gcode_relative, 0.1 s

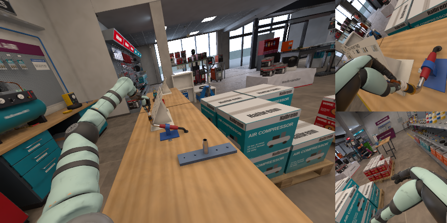R 384 -242 340, 73 58 -36, 57 -81 -14, 81, tips 13 -10 103, 18 89 104, 3 90 105. L 524 651 215, 0 0 -100, -95 -30 0, 0, tips 13 -32 104, 13 -49 105, 5 -38 53. Base. Head 47 12. Camera 200 70 440, 59 72 -37, 71 -68 -19

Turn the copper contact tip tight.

T2 G91 G1 X-0.8 Y1.3 Z0.4 A0.3 B0.3 C-10.3 S0.0
